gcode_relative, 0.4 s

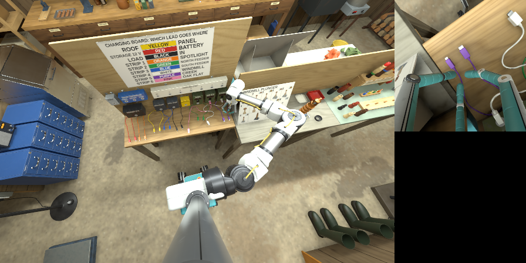R 533 -408 71, -4 0 -100, 91 42 -3, 21, tips 0 -16 199, 15 9 199, -15 8 199. Base. Camera 40 -24 1041, 37 -9 -93, -24 -97 0

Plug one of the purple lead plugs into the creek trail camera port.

G91 G1 X-9.3 Y-12.6 Z-17.1 A-2.3 B4.0 C-16.0 S21.0
